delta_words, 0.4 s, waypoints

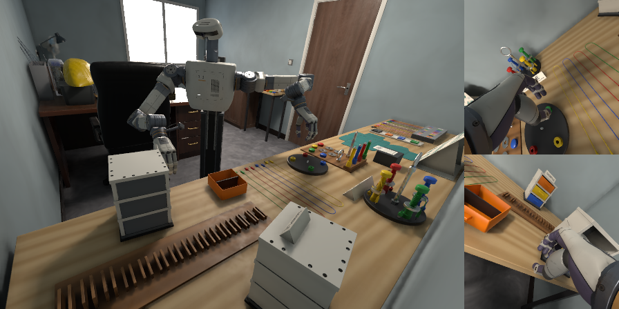R -211 453 733, 16 95 -27, 48 -32 -82, 30, tips 15 24 124, 21 69 125, 4 69 126, -12 70 122, -28 72 109. L 369 333 924, 2 100 -4, -65 4 76, 30, tips 15 -24 124, 23 -69 125, 6 -69 125, -10 -40 66, -21 -39 60. Base. Camera 1314, 4 44 90, 100 -8 0

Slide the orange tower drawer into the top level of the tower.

R right 137 up 18 away 54 ccw 3t500500500i500500500m501501499l500500500 L right 0 open 1t500500500i500499500m500500500r500500500l500500499 B500500500
